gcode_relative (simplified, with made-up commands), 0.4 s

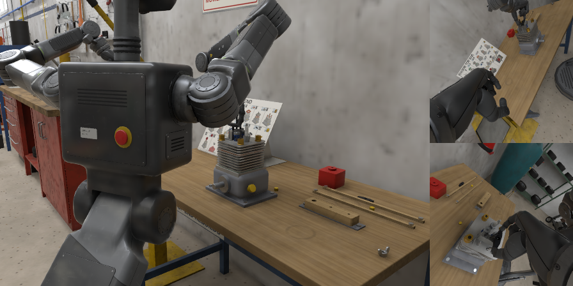R 398 -113 1009, 0 -4 -100, -47 -88 3, 31, tips 15 15 125, 15 77 125, 6 45 62, -10 42 56, -22 42 51. L 413 363 1113, 0 0 -100, -50 87 1, 12, tips 17 -28 106, 17 -67 108, 6 -43 74, -10 -40 66, -21 -39 59. Base. Camera -688 -572 1233, 87 42 -24, 43 -90 -1

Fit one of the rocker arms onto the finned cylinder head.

T1 G91 G1 X-0.1 Y0.2 Z-12.1 A0.0 B0.0 C0.0 S15.5
T2 G91 G1 X0.0 Y0.0 Z0.0 A0.0 B0.0 C0.0 S12.3
